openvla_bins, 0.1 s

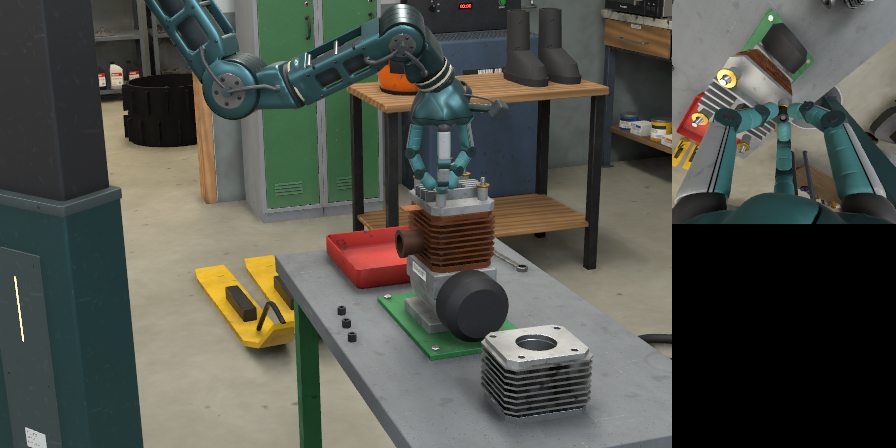R 161 -65 1558, 2 95 30, -87 17 -46, 15, tips 0 -17 152, 12 7 153, -14 8 152. Base. Camera 664, -3 -95 -30

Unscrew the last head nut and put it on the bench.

128 128 128 128 149 134 0 128 132 126 123 126 126 133 125 125 128 128 128
